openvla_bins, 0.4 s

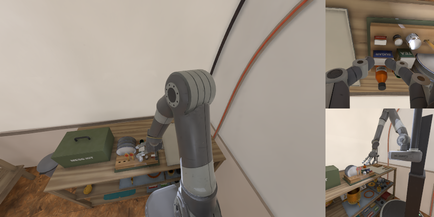R -70 314 826, -9 59 80, -98 8 -17, 20, tips 0 -23 176, 30 123 159, 0 21 178, -30 124 157. Base. Camera 959, 0 -76 -64

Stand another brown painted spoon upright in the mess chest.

193 132 166 105 132 124 34 128 128 128 128 128 128 128 128 128 128 128 128 128 128 128
